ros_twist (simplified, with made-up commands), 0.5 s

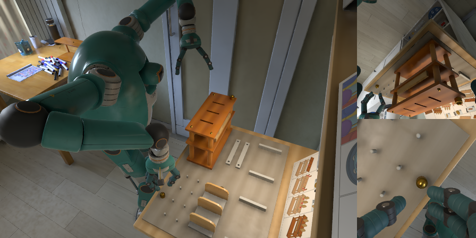R 220 -426 72, -1 1 -100, -98 -18 0, 25, tips 0 -21 146, 12 21 147, -12 21 147. L 328 33 250, 12 -48 -87, 98 20 3, 126, tips 0 75 145, 12 -74 147, -12 -74 147. Base. Camera 323 -867 753, -6 75 -66, 100 4 -5

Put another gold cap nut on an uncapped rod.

right_twist: {linear: {x: -0.008, y: -0.012, z: -0.026}, angular: {x: 0.01, y: 0.01, z: 0.07}}
right_gripper: {position: 0.025}
right_thumb: {thumb_x: 0.000, thumb_y: 0.000, thumb_z: 0.000}
right_index: {index_x: 0.000, index_y: 0.000, index_z: 0.000}
right_middle: {middle_x: 0.000, middle_y: 0.000, middle_z: 0.000}
left_twist: {linear: {x: 0.000, y: 0.000, z: 0.000}, angular: {x: 0.00, y: 0.00, z: 0.00}}
left_gripper: {position: 0.126}
left_thumb: {thumb_x: 0.000, thumb_y: 0.000, thumb_z: 0.000}
left_index: {index_x: 0.000, index_y: 0.000, index_z: 0.000}
left_middle: {middle_x: 0.000, middle_y: 0.000, middle_z: 0.000}
cmd_vel: {linear: {x: 0.000, y: 0.000}, angular: {z: 0.000}}
